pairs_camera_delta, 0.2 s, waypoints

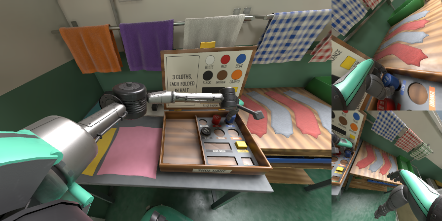R 498 49 126, 6 74 68, 43 -63 65, 96, tips 15 -12 123, 21 106 124, 4 106 125, -13 107 122, -28 104 102. L 336 26 566, 15 62 77, -74 59 -33, 21, tips 17 -21 124, 15 -71 125, 7 -45 63, -10 -43 56, -22 -42 51. Base. Head 26 35. Camera 490, -6 -74 -68

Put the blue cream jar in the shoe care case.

R: position x=+0 y=-1 z=-1 | L: position x=+0 y=+5 z=+4 grip=-15 thumb thumb_x=+1 thumb_y=-20 thumb_z=-5 index index_x=+3 index_y=+19 index_z=-5 middle middle_x=+0 middle_y=+0 middle_z=+0 ring ring_x=+1 ring_y=+1 ring_z=+1 little little_x=+0 little_y=+0 little_z=+0 | base forward=+0 left=+0 turn_left=+0.0
